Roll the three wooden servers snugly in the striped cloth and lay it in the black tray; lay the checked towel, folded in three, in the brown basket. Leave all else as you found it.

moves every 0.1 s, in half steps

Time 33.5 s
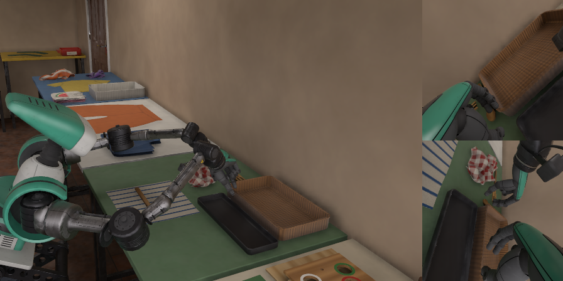C519 R528654579550587497505500600028t515525624i524569625m506569625r490540566l478539560e452649503 L519663629510599503406511468032t515477624i524430626m506429625r490459566l479461560e414638656

B532470534
B529471533
B527474530
B524476527
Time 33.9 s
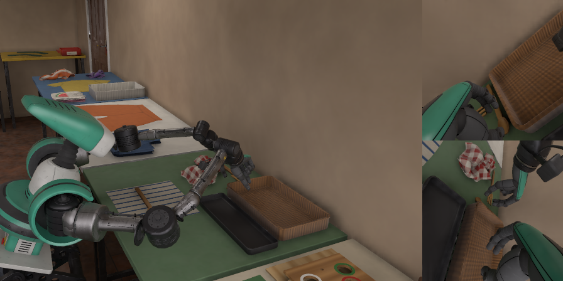C519 R541654590550587502496500600028t515525624i524569625m506569625r490540566l478539560e473649507 L527663638510599504409511460032t515477624i524430626m506429625r490459566l479461560e421638656

B521479523
B518483519
B514487515
B510490511
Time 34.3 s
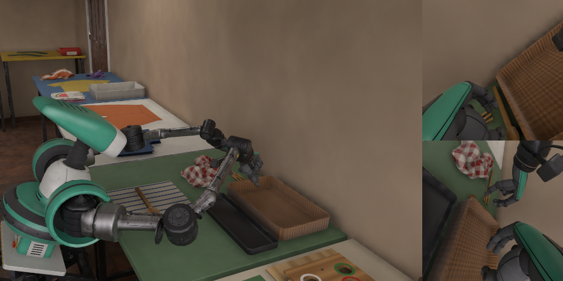C519 R548654597550587504491500600028t515525624i524569625m506569625r490540566l478539560e486649511 L532663644510599504411510455032t515477624i524430626m506429625r490459566l479461560e426638656

B506494507
hold
hold
hold
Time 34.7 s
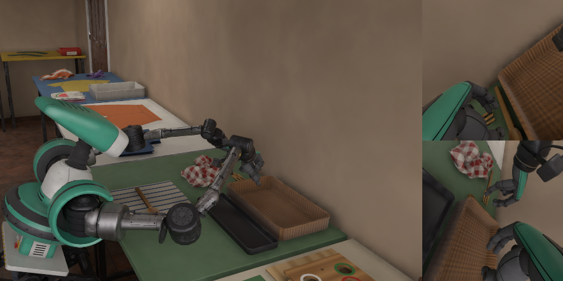C519 R549654598550587505490500600028t515525624i524569625m506569625r490540566l478539560e488649512 L533663645510599504412511454032t515477624i524430626m506429625r490459566l479461560e427638656

hold
hold
hold
hold
L498516501
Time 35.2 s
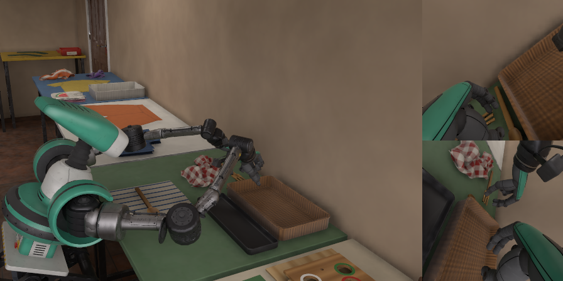C519 R549654598550587505490500600028t515525624i524569625m506569625r490540566l478539560e488649512 L533663645510599504412511454032t515477624i524430626m506429625r490459566l479461560e427638656

L500534503
L501548507
L501550507
L501544507
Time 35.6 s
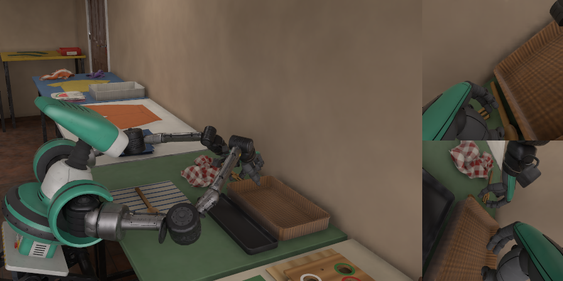C519 R549654598550587505490500600028t515525624i524569625m506569625r490540566l478539560e488649512 L533672646510599505412511454032t515477624i524430626m506429625r490459566l479461560e426642658

L500534503
L500518503
hold
hold
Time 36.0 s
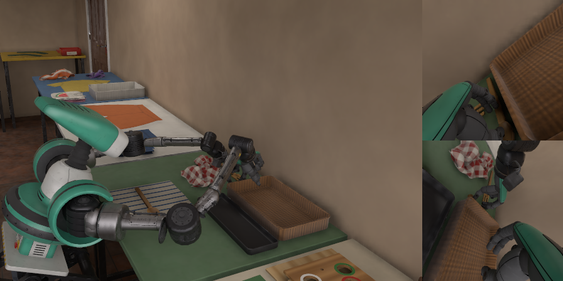C519 R549654598550587505490500600028t515525624i524569625m506569625r490540566l478539560e488649512 L533677647510599504412511454032t515477624i524430626m506429625r490459566l479461560e426645659

hold
hold
hold
L499498498
hold
hold
L498498501
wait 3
L499500498
L500502500
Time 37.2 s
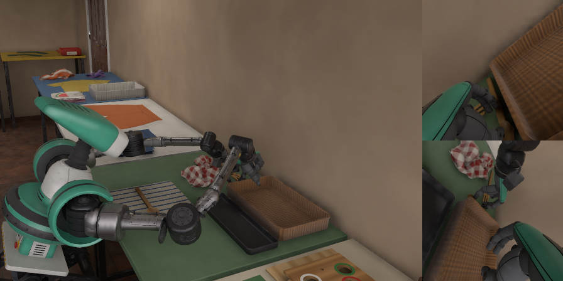C519 R549654598550587505490500600028t515525624i524569625m506569625r490540566l478539560e488649512 L533677647510599504412511454032t515477624i524430626m506429625r490459566l479461560e426645659

L500504500
hold
L499502498
hold
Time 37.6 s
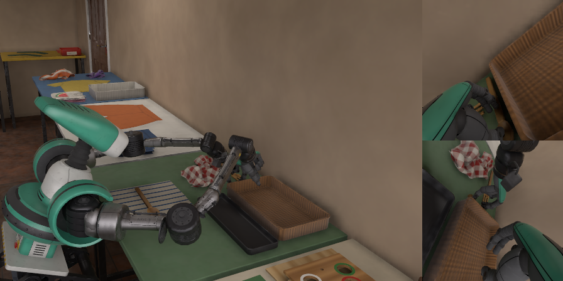C519 R549654598550587505490500600028t515525624i524569625m506569625r490540566l478539560e488649512 L533677647510599505412511454032t515476624i524430626m506429625r490459566l479461560e426645659

L500500500
hold
hold
hold
hold
L500502500
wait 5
L492502496
L478502489
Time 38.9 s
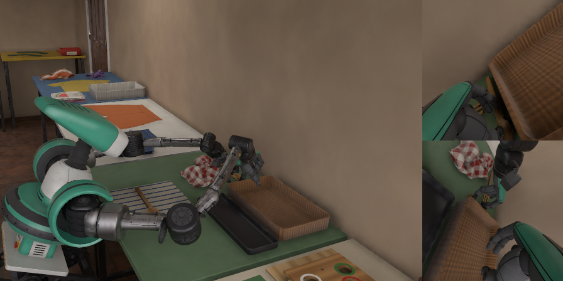C519 R549654598550587505490500600028t515525624i524569625m506569625r490540566l478539560e488649512 L532678646510599505412511454030t515475624i524430626m506429625r490459566l479461560e425645660

L465502482501500502500
L461502478t500503500
L458504477
L458504477
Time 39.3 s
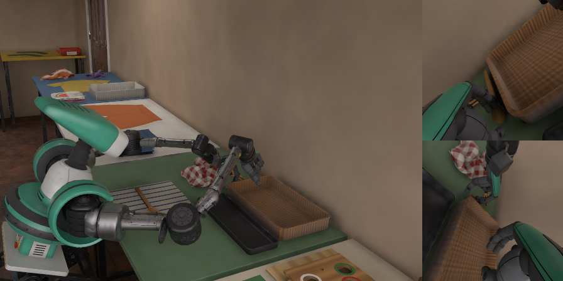C519 R549654598550587505490500600028t515525624i524569625m506569625r490540566l478539560e488649512 L524678642509599505412511454032t515477624i524430626m506429625r490459566l479461560e422646665

L457502476
L457502476
L458502477t500499500
L459502479
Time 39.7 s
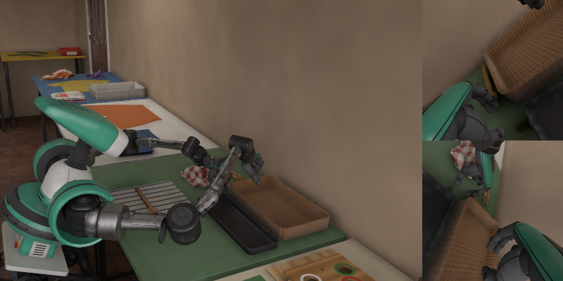C519 R549654598550587505490500600028t515525624i524569625m506569625r490540566l478539560e488649512 L515679637509599505412511454032t515477624i524430626m506429625r490459566l479461560e418647669

L459502479
L458502477
L458502477
L458500477
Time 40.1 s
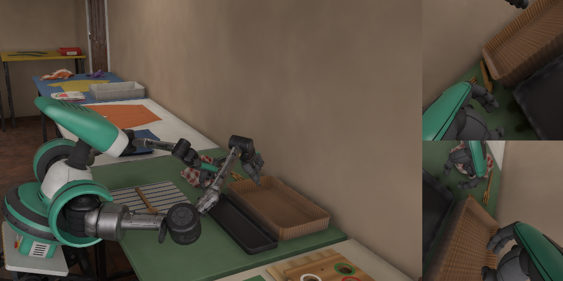C519 R549654598550587505490500600028t515525624i524569625m506569625r490540566l478539560e488649512 L507680633509599505412511454032t515477624i524430626m506429625r490459566l479461560e415648673

L459502479
L464502481
L476502486
L488502492
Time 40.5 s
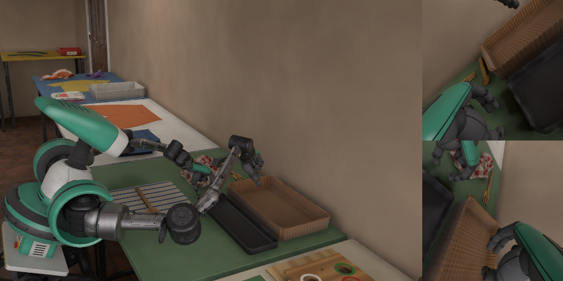C519 R549654598550587505490500600028t515525624i524569625m506569625r490540566l478539560e488649512 L500680629509599505412511454031t515476624i524430626m506429625r490459566l479461560e413648674

hold
Lt500502501
L500500500
Rt500494500i500506500m500506500 L501488502
Rt500492500i500508500m500508500 L500464503t500503501
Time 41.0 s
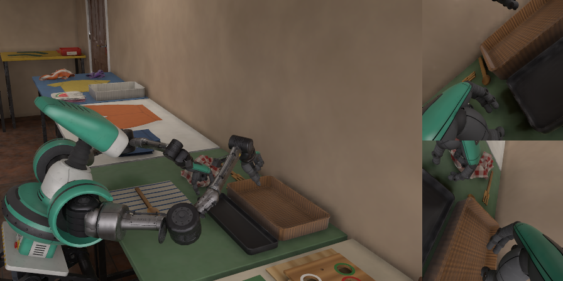C519 R549654598550587505490500600034t515523624i524572625m506572625r490540566l478539560e488649512 L500679629509600505412510454032t515477625i524430626m506429625r490459566l479461560e413648674

L506436516t500501500
L515418537e494460499
L524422561
L532438583
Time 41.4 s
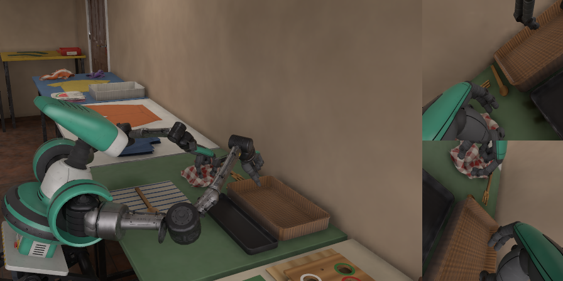C519 R549653598550586505490500600044t515518624i524576625m506577625r490540566l478539560e488649512 L504663638509600505412510454033t515477625i524430626m506429625r490459566l479461560e412641674

R495506512501504504500 L536464597500500503500
R485512535500512510500 L541480606
R474516560501518517500 L539492608
R465516580502524522500 L541498609500500500500
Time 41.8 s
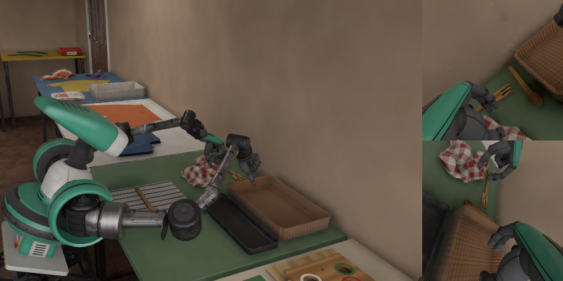C519 R545656606542591501500499600044t515518624i524576625m506577625r490540566l478539560e489649517 L512659660507600504411508454033t515477625i524430626m506429625r490459566l479461560e411641675

R458516591505528525500 L541502609
R457516595505530525500 L541504606500500500500e514496489
R457518595503530526500 L539512600e519496485
R457518595503528526500 L538524593e523502478
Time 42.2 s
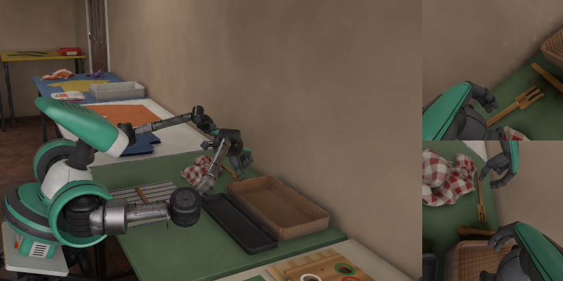C519 R536661626524597497521498598044t515518624i524577625m506577625r490540566l478539560e488647533 L520661682506600504411507454033t515477625i524430626m506429625r490459566l479461560e414641673

R458522591503526523500 L531532578
R461534584504524520500 L520532556
R468542568503520516500 L511526530500500500500
R480536548502512512500 L507512512
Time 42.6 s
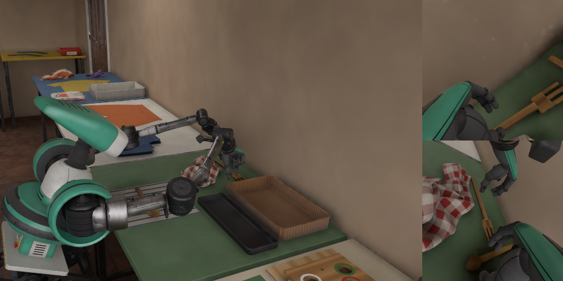C519 R528668643510599496537500593044t515518624i524577625m506577625r490540566l478539560e483647549 L524667692506600503411506455033t515477625i524430626m506429625r490459566l479461560e418642669

R489524525502506506500
R495510509
hold
hold
hold
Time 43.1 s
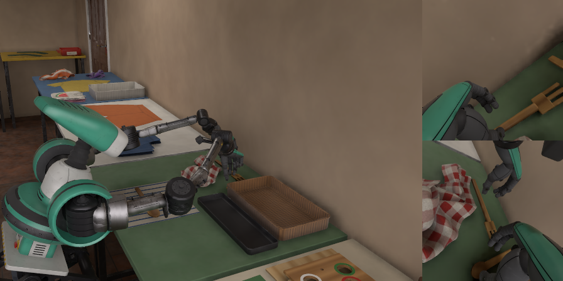C519 R527670645508600497538500592044t515518624i524577625m506577625r490540566l478539560e482648552 L524667692506600503411507454033t515477625i524430626m506429625r490459566l479461560e418642668

R501510492
R503520485
R503528482e512514474
R501530486
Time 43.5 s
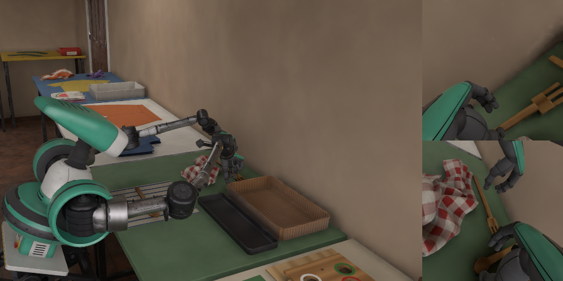C519 R528674642508600497538500592044t515518624i524577625m506577625r490540566l478539560e484650548 L524667692506600503411507454033t515477625i524430626m506429625r490459566l479461560e418642668

R499528493
R499524498
R500514500
R500504500
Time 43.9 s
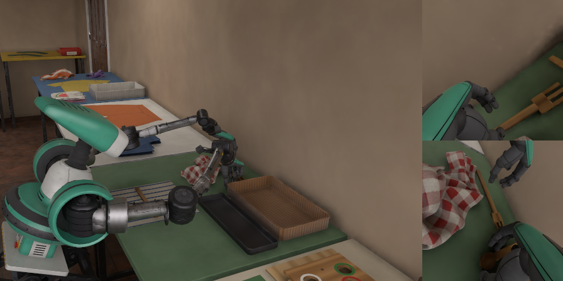C519 R528679641508600497538500592044t515518624i524577625m506577625r490540566l478539560e484653546 L524667692506600503411507454033t515477625i524430626m506429625r490459566l479461560e418642669

hold
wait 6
R499500498
R499502498
R500504500
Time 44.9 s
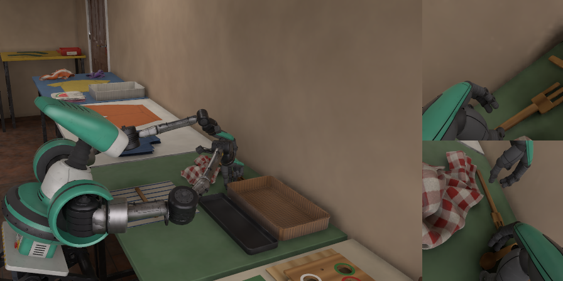C519 R528679641508600497538500593044t515518624i524577625m506577625r490540566l478539560e484653546 L524667692506600503411507454033t515477625i524430626m506429625r490459566l479461560e418642668

hold
R500502500
R499502498
hold
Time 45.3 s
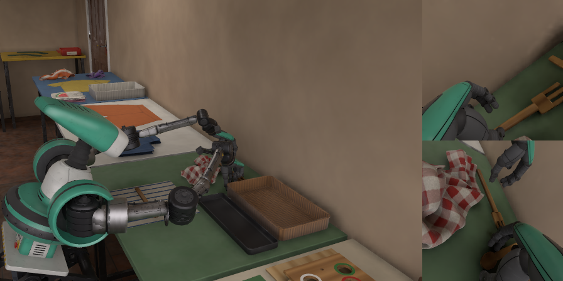C519 R528680642508600497538500593044t515518624i524577625m506577625r490540566l478539560e484653546 L524667692506600503411507454033t515477625i524430626m506429625r490459566l479461560e418642668

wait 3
R500500500
R500502500
R500504500
hold
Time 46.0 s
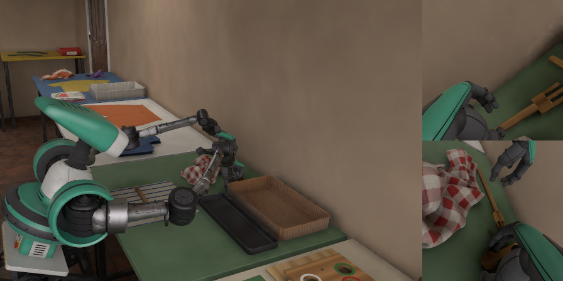C519 R528681642508600497538500593044t515518624i524577625m506577625r490540566l478539560e484654546 L524667692506600503411507454033t515477625i524430626m506429625r490459566l479461560e418642668

R499502498
R499502498
hold
R500500500
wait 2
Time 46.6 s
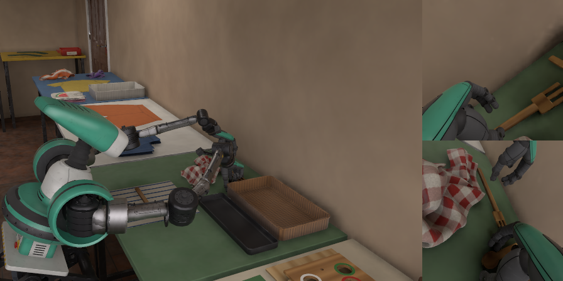C519 R528681642508600497538500593044t515518624i524576625m506577625r490540566l478539560e484654546 L524667692506600503411507454033t515477625i524430626m506429625r490459566l479461560e418642668

hold
hold
R500502500
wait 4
Ri501500501
hold
hold
R499504498t500505500i500495500m500495500
Ri500493499
hold
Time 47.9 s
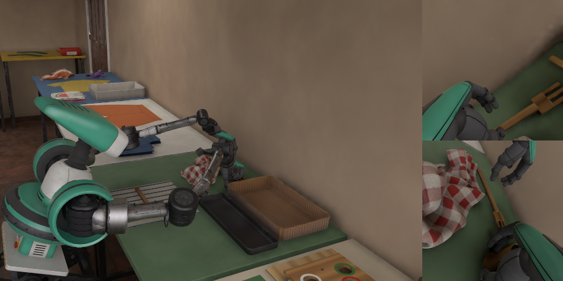C519 R528681642508600497538499592036t515521624i524572625m506573625r490540566l478539560e485654546 L524667692506600503411507454033t515477625i524430626m506429625r490459566l479461560e418642668

Rt500504500i500494499m500495500
Ri500495500
Rt500503500m500498500
Rt500498500i500496500m500501500
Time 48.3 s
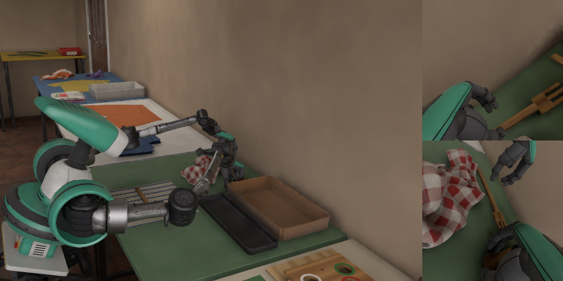C519 R528681642508600497538499593032t515522624i524568625m506571626r490540566l478539560e485654546 L524667692506600503411507454033t515477625i524430626m506429625r490459566l479461560e418642668

Ri499495500
Ri499495500
Ri500494500
Ri500494500
Ri500493500
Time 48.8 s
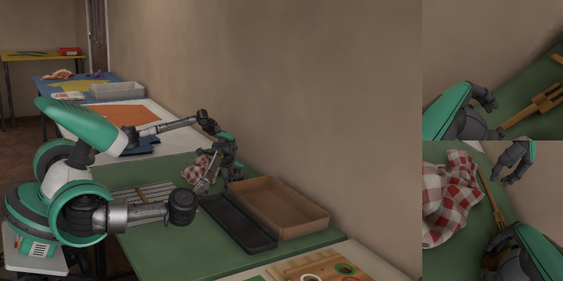C519 R528681642508600497538499593032t515521624i524564626m506571626r490540566l478539560e485654546 L524667692506600503411507454033t515477625i524430626m506429625r490459566l479461560e418642668

Ri500493499
Ri500492499
Ri500493499
Ri499494500
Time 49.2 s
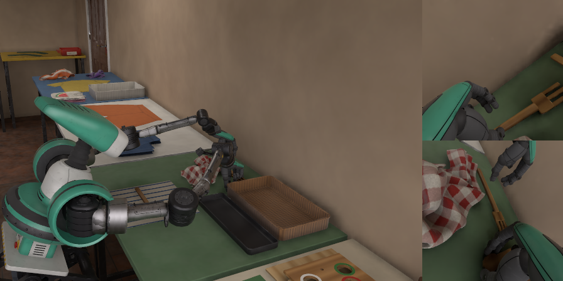C519 R528681642508600497538499592029t515520624i524557626m506571626r490540566l478539560e485654546 L524667692506600503411507454033t515477625i524430626m506429625r490459566l479461560e418642668

Ri499494500
Rt500503500i499498500m500498500
Rt500508499i499496498m500496499r500500498l500500499
Rt501513498i499495497m500493498r500500497l501500497
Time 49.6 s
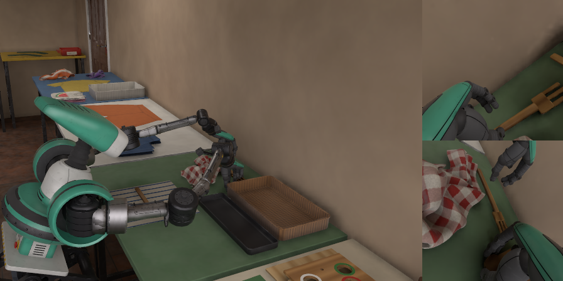C519 R528681642508600497538500593026t515521624i524554626m506570625r490540566l478539560e485654546 L524667692506600503411507454033t515477625i524430626m506429625r490459566l479461560e418642668

R502504499t501513497i499494497m500494498r500500497
Rt501509498m500494499r500500497l501501497
Rt500506499r500500497l501500498
Ri500498500m500498500r500500497l500500498
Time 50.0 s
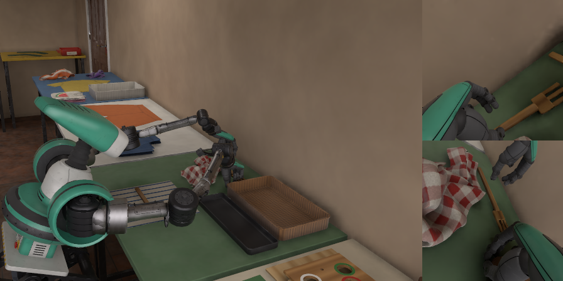C519 R528682641508600497538500592006t516535622i523548623m506563624r490540562l479540556e484654546 L524667692506600503411507454033t515477625i524430626m506429625r490459566l479461560e418642668

Rt500503500m500498500r500500497l500500498
R486496493t500503499i500497500m500497499l500500498
R466492481500502500500t500504500r500501497l500501498
R449492469i499498500m500498500l500501498
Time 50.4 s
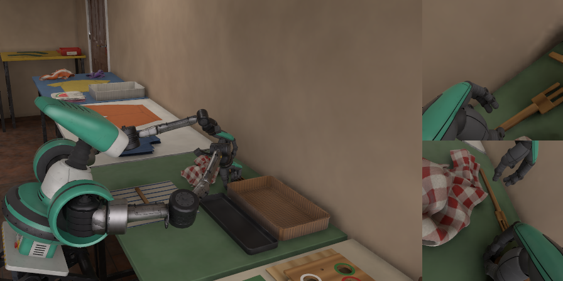C519 R526681641508600496538500592003t516536622i523547624m506560623r490540559l479540554e485655543 L524667693506600503411507454033t515477625i524430626m506429625r490459566l479461560e418642669

R438494466t499494502i500504501m500504502r500501500l501500500
R455498477t499500502m500499502r500500508l500498507
Ri501503501
R499500498t500504501m500496501
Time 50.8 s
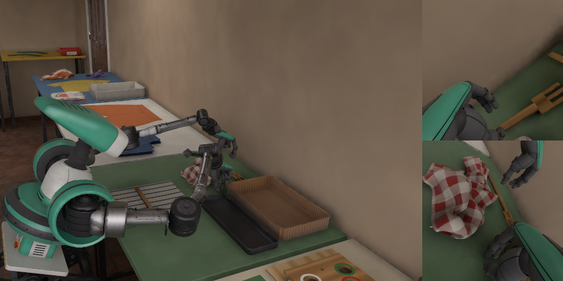C519 R516681635508600497539500592005t515535624i523550625m506560625r490540564l479539558e487657536 L524667692506600503411507454033t515477625i524430626m506429625r490459566l479461560e418642668

Rt500506500m500495500
Rt500506500m500495500
Rt500506500m500495500 L502502496
Rm500495500 L509516482
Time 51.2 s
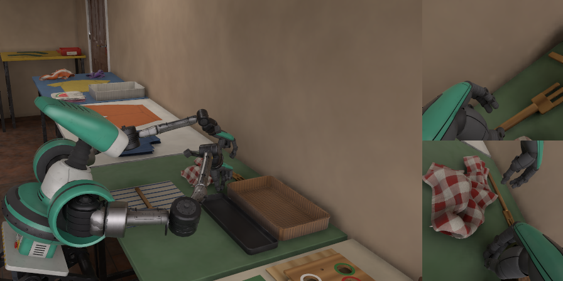C519 R517681635508600496539500592000t515541625i524551625m506554625r490541566l478539560e487657536 L524667692506600503411507454033t515477625i524430626m506429625r490459566l479461560e418642668

Rt501504498i499498499m500499499 L519530469
Rt501508497i499496499m500497498r500500498l501501498 L525540461
Rt501506498i499497499m500499499r500500497 L524544463500502500500
Rl501500497 L514542476
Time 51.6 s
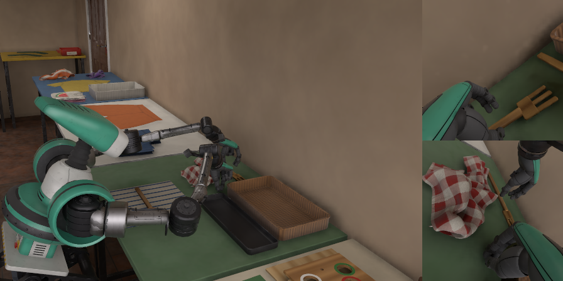C519 R517681635508600496539500592000t515543624i524551626m506553625r490541564l479539558e487657536 L529675685506600503411507455033t515477625i524430626m506429625r490459566l479461560e421646666

Rr500500497l500500497 L505536488
L500520497
hold
Rl500501499 Lt500499500
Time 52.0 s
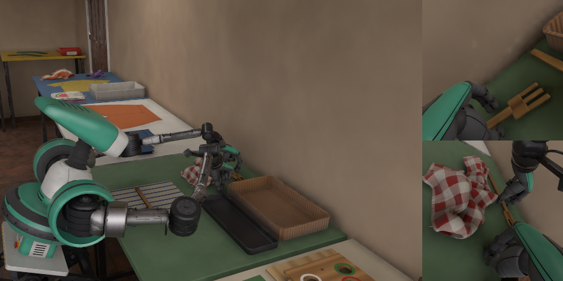C519 R517681635508600497539500592000t515543624i524551626m506553625r490541561l479540555e487657536 L530680684506600503411507455032t515477625i524430626m506429625r490459566l479461560e421648666

Rr499501499
hold
hold
L500502500
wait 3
Lt500495500i500505500m500504500
Lt500494500i500506500m500505500
Li500506500m500505500
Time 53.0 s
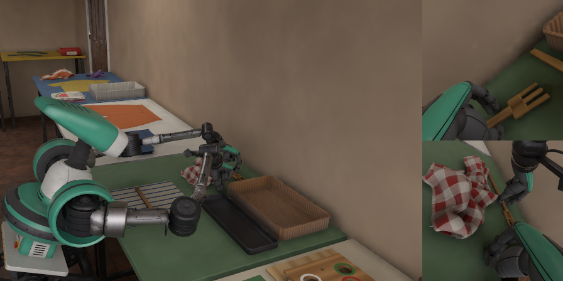C519 R516681635508600496539500592000t515543624i524551626m506553625r490541560l478540555e487657536 L529680684506600503411507455024t515473625i524435626m506433625r490459566l479461560e421648666

Lt500494500i500506500m500505500
Lt500494500i500506500m500505500
Li500506500m500505500
Lt500494500i500507500m500505500
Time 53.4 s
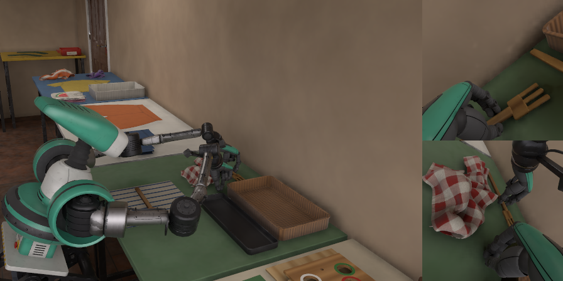C519 R516681635508600496539500592000t515543624i524551626m506553625r490541560l478540555e487657536 L530680684506600503411507455015t515470625i524440626m506439625r490459566l479461560e421648666

Lt500498499i500502499m500505500
Lm500506500
Lt501491498i499506498m500502499r500500499l500500499
Lt501485496i499508498m500503497r500500497l500500498
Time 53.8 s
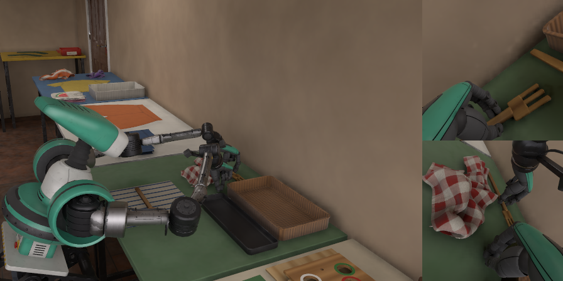C519 R517681635508600496539500592000t515543624i524551626m506553625r490541560l478540555e487657536 L530680684506600503411507455013t515470625i524442626m507441626r490460566l479461560e421648666

Lt502480494i498510497m499505496l501500497
Lm499507496r500500497
Lt502482495m499507497r500500497l501500497
Li498510497
